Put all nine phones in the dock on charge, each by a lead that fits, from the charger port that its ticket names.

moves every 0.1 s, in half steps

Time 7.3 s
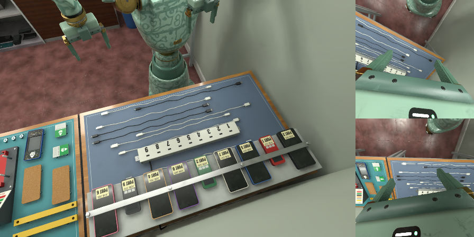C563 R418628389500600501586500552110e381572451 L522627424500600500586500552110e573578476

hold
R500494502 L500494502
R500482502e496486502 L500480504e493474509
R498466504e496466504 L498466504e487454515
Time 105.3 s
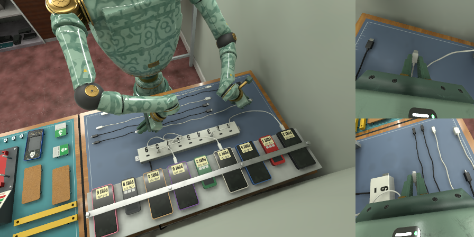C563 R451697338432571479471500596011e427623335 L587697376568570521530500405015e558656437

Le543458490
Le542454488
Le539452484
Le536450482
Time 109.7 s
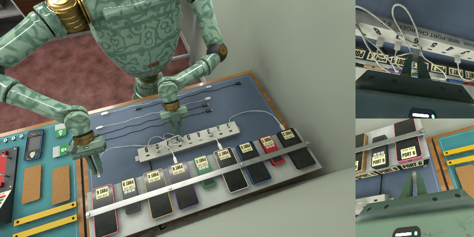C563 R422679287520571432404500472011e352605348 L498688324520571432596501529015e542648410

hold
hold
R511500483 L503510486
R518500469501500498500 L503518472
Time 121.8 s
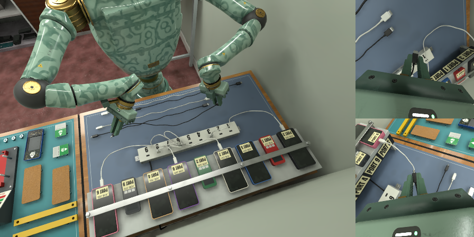C563 R432676326459571442418500557011e395609329 L543678360530594486582467453015e576619421

R543490495500476500500e519500498 L514494485473478513500
R545490496500476500500e515510501 L515496483473478513500
R545492496500476500500 L518498482473480513500
R545492496500474500500 L518496482472480515500
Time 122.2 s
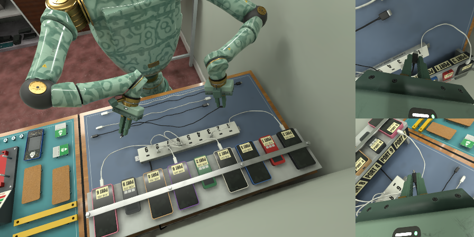C563 R442674324470571436409499542011e398610328 L546677356523593471592469474015e579622429

R547490496500474500500 L517494484472478515500
R547490496499474497500 L517496484473478513500
R545490496499476497500 L517496484473480513500
R544490497500476500500 L518494482473480513500
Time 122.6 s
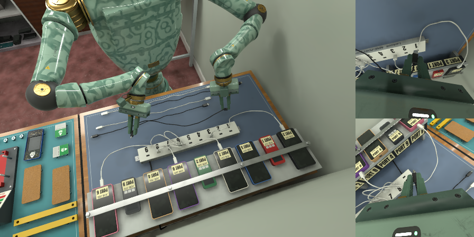C563 R452673323484571431403500523011e400612329 L550676352519588456597476495015e581624437

R546490498500474500500 L517496484472478515500
R546492498500474500500 L515500483472478515500
R544492497500474500500 L513504484473480513500
R547490496500476500500 L511510483474480512500
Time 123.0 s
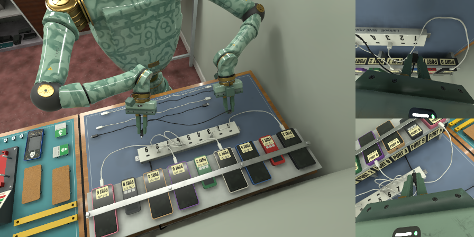C563 R462671323497571429400499504011e402614329 L554676348518579442598489515015e581628443

R547490496500476500500e503516504 L510518480477482511500
R546490498499474497500 L510526476479486510500
R544490497499474497500 L508538470486490506500
R541490498500476500500 L507546468491494504500
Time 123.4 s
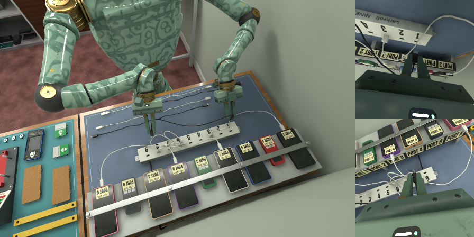C563 R473669322511570430401500485011e403616329 L556682343520572433596499527015e579634444

R527494500500486500500 L506530479
L503510495
hold
hold
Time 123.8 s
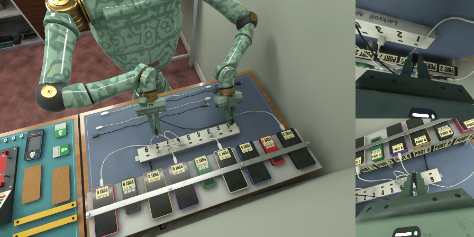C563 R476668322515570431402500479011e404615329 L557687340520571432596500528015e577636443

hold
hold
hold
R498500499
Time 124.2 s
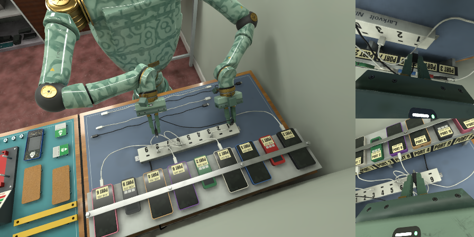C563 R476668322515571431402500479011e404615329 L557687340520571432596500528015e577636443

hold
hold
hold
L509496487499500502500
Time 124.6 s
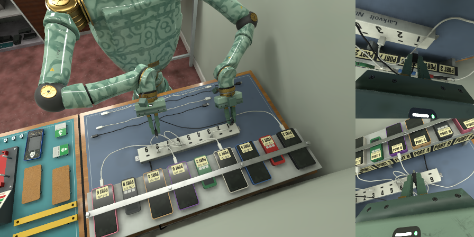C563 R476668322515571431402500479011e404615329 L557687340520571432596500528015e577636443

L519494476
L516506477499502502500
L511518483
L504528493
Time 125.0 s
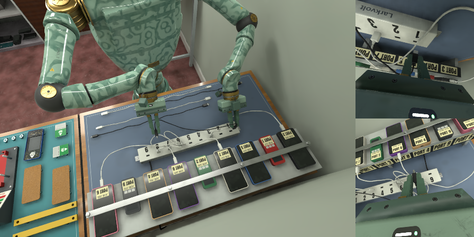C563 R476668322515571431402500479011e404615329 L560688335518571432596502527015e576636440

L498530499
L497522501
L499514502
L491506504
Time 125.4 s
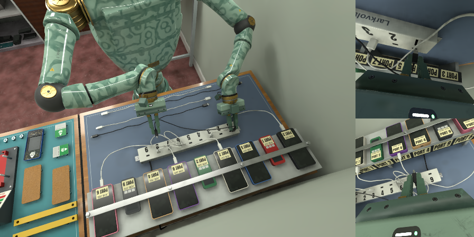C563 R476668322515571431402500479011e404615329 L560693335518571432596501527015e575638439

L484500505
L487498504
L494498504
L500500500
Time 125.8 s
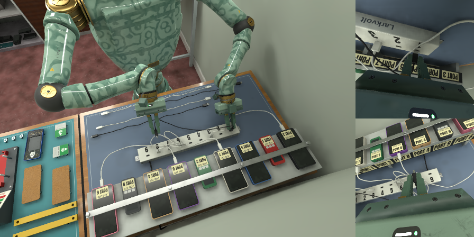C563 R476668322515571431402500479011e404615329 L558693336518570431596501527015e574639440

L505500498
L504502500
L501506503
L500506500
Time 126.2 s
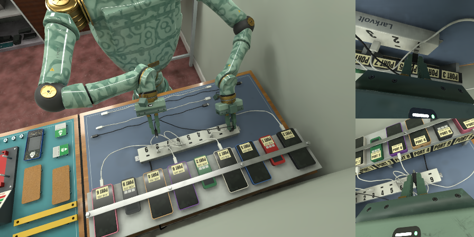C563 R476668322515570431402500479011e404615329 L559694335519570431596501527015e574639440

L501508498
L501514498504500502500
L500520500
L500522500504500502500
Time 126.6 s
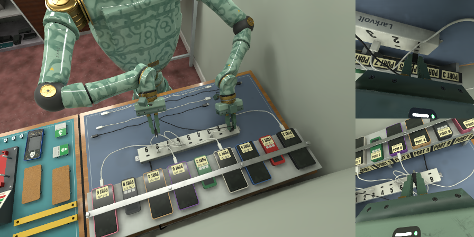C563 R476668322515570431402500479011e404615329 L559694335519570431596501527015e574639440

hold
hold
L500510500
L500500500504500502500
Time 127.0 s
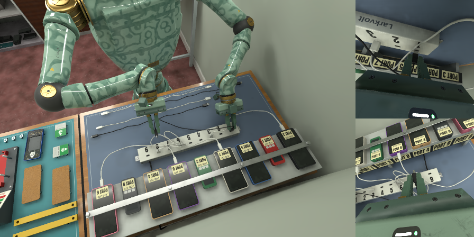C563 R476668322515571431402500479011e404615329 L559694335518571432596502527015e574639440

L500490500
L499480502
L499482502498500499500
hold
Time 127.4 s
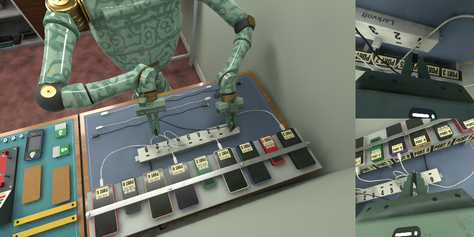C563 R476668322515570431402500479011e404615329 L559691336518571432596502527015e575638440

hold
L499502502
L501506503
L501508503e502498496
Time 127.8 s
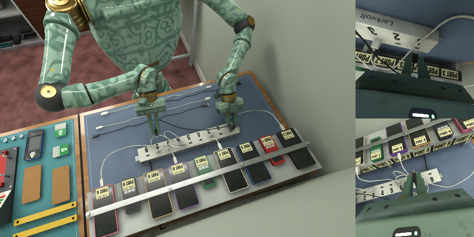C563 R476668322515571431402500479011e404615329 L559692336518571432596501527015e575638440

L499510502
L499508502
L499508502
L500504500
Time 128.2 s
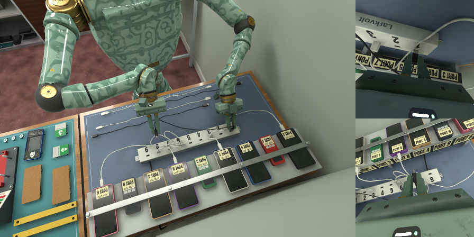C563 R476668322515571431402500479011e404615329 L559694336518570431596502527015e575638440

L501504498
L501508498502500501500
L501514498
L500514500503500499500
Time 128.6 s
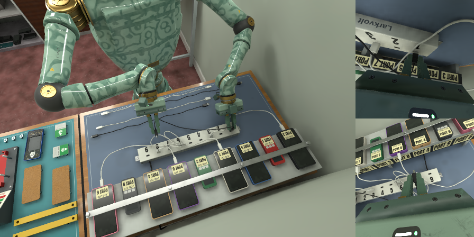C563 R476668322515570431402500479011e404615329 L559695336518571432596502527015e574639439

hold
L500510500
hold
L500512500
L500516500
L501520498504500502500
